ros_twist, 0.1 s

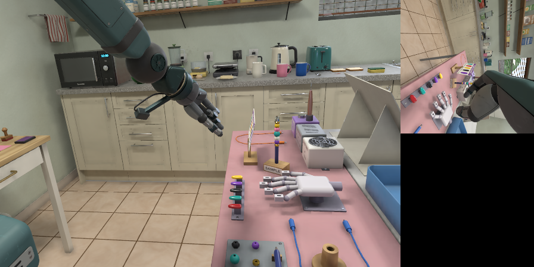R 471 -340 244, 3 -61 -79, 100 0 4, 14, tips 15 27 124, 16 67 126, 6 43 74. Base. Camera -173 -402 452, 93 15 -32, 14 -99 -7

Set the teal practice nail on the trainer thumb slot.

twist: {linear: {x: 0.052, y: -0.042, z: -0.180}, angular: {x: 0.04, y: -0.01, z: -0.05}}
gripper: {position: 0.014}
thumb: {thumb_x: 0.000, thumb_y: 0.000, thumb_z: 0.000}
index: {index_x: 0.000, index_y: 0.000, index_z: 0.000}
middle: {middle_x: 0.000, middle_y: 0.000, middle_z: 0.000}
cmd_vel: {linear: {x: 0.000, y: 0.000}, angular: {z: 0.00}}
